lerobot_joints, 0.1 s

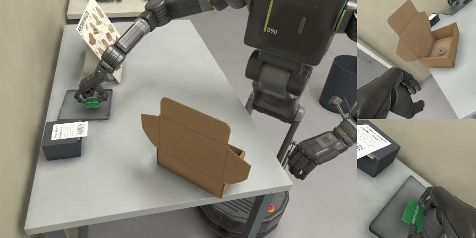R joints 34 65 -47 77 37 -56 67, 481 -569 834, 0 0 -100, 69 -72 0, 31, tips 16 15 108, 16 79 109, 6 44 65, -10 42 58, -22 42 52. L joints 66 71 -82 117 72 -37 6, 424 223 938, 7 -7 -99, -72 69 -11, 21, tips 15 -29 124, 21 -65 125, 4 -65 125, -12 -66 121, -27 -68 109. Torso joints 349. Base. Camera 1062 210 1551, -64 -40 -65, -56 83 4
{"right_j1.pos": 33.8, "right_j2.pos": 65.3, "right_j3.pos": -47.0, "right_j4.pos": 77.4, "right_j5.pos": 36.7, "right_j6.pos": -56.2, "right_j7.pos": 67.1, "right_grip.pos": 32, "right_thumb_x.pos": 15.8, "right_thumb_y.pos": 15.5, "right_thumb_z.pos": 108.0, "right_index_x.pos": 15.9, "right_index_y.pos": 78.6, "right_index_z.pos": 109.1, "right_middle_x.pos": 6.1, "right_middle_y.pos": 44.2, "right_middle_z.pos": 64.7, "right_ring_x.pos": -9.9, "right_ring_y.pos": 42.3, "right_ring_z.pos": 57.8, "right_little_x.pos": -21.7, "right_little_y.pos": 41.6, "right_little_z.pos": 52.3, "left_j1.pos": 65.7, "left_j2.pos": 70.8, "left_j3.pos": -82.3, "left_j4.pos": 117.4, "left_j5.pos": 71.6, "left_j6.pos": -36.8, "left_j7.pos": 5.8, "left_grip.pos": 22, "left_thumb_x.pos": 14.5, "left_thumb_y.pos": -28.7, "left_thumb_z.pos": 124.1, "left_index_x.pos": 20.6, "left_index_y.pos": -65.1, "left_index_z.pos": 125.1, "left_middle_x.pos": 4.2, "left_middle_y.pos": -64.9, "left_middle_z.pos": 125.4, "left_ring_x.pos": -12.2, "left_ring_y.pos": -65.6, "left_ring_z.pos": 121.2, "left_little_x.pos": -27.3, "left_little_y.pos": -67.6, "left_little_z.pos": 109.1, "t1.pos": 349.5, "forward.pos": 0.0, "left.pos": 0.0, "turn_left.pos": 0.0}

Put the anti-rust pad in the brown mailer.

{"right_j1.pos": 33.9, "right_j2.pos": 65.5, "right_j3.pos": -46.9, "right_j4.pos": 78.3, "right_j5.pos": 36.7, "right_j6.pos": -56.9, "right_j7.pos": 67.4, "right_grip.pos": 16, "right_thumb_x.pos": 15.7, "right_thumb_y.pos": 23.4, "right_thumb_z.pos": 106.0, "right_index_x.pos": 17.0, "right_index_y.pos": 70.6, "right_index_z.pos": 106.8, "right_middle_x.pos": 6.1, "right_middle_y.pos": 45.2, "right_middle_z.pos": 63.1, "right_ring_x.pos": -10.2, "right_ring_y.pos": 42.6, "right_ring_z.pos": 56.8, "right_little_x.pos": -21.6, "right_little_y.pos": 41.4, "right_little_z.pos": 51.5, "left_j1.pos": 65.7, "left_j2.pos": 70.8, "left_j3.pos": -82.3, "left_j4.pos": 117.4, "left_j5.pos": 71.6, "left_j6.pos": -36.8, "left_j7.pos": 5.8, "left_grip.pos": 23, "left_thumb_x.pos": 14.5, "left_thumb_y.pos": -28.8, "left_thumb_z.pos": 124.4, "left_index_x.pos": 20.6, "left_index_y.pos": -65.4, "left_index_z.pos": 125.2, "left_middle_x.pos": 4.2, "left_middle_y.pos": -65.7, "left_middle_z.pos": 125.2, "left_ring_x.pos": -12.2, "left_ring_y.pos": -65.6, "left_ring_z.pos": 121.3, "left_little_x.pos": -27.3, "left_little_y.pos": -66.8, "left_little_z.pos": 109.0, "t1.pos": 349.5, "forward.pos": -0.2, "left.pos": 0.0, "turn_left.pos": 0.0}
